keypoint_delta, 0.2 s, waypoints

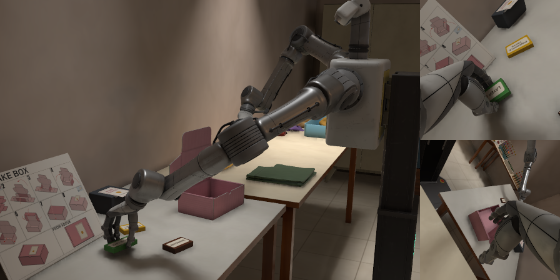R 139 439 2102, -28 96 2, -5 1 -100, 90, tips 10 -2 134, 25 105 136, 7 104 135, -12 105 132. L -257 615 1469, -4 100 -6, 80 0 -60, 40, tips 14 -23 134, 24 -79 135, 6 -79 135, -11 -78 131. Base. Camera 1429, 0 19 98, 100 -2 0

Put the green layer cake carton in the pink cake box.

R501500500499499504499500495t500500500i500500500m500500500r500499500 L515472519486500507513500494t500490498i500505499m500502500r500502500 B500500500
